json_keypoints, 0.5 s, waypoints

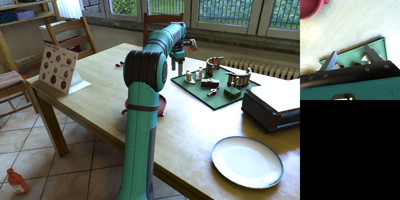R 683 524 922, -2 -4 -100, 29 96 -5, 84. Camera -28 -317 1431, 44 72 -54, 83 -56 -6
{"arm": {"points": [685.3, 529.0, 1041.5, 667.4, 474.1, 924.2, 697.6, 573.5, 919.1]}}

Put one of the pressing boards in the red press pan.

{"arm": {"points": [832.2, 581.7, 995.3, 807.9, 536.3, 875.1, 857.4, 627.8, 875.5]}}
